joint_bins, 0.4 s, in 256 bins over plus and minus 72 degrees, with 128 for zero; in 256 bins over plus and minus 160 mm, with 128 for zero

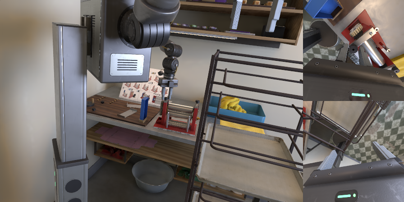R joints 8 139 21 125 -76 55 139, 300 -414 1450, 0 0 -100, 0 -100 0, 110. L joints 86 34 -108 105 -71 -9 65, 481 242 1017, 0 0 -100, 100 -10 0, 33. Torso joints 928. Base. Camera -226 -862 1423, 46 83 -32, 89 -45 10

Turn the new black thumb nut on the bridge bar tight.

128 128 128 128 128 128 128 255 127 128 130 128 127 127 217 76 128 128 128 128
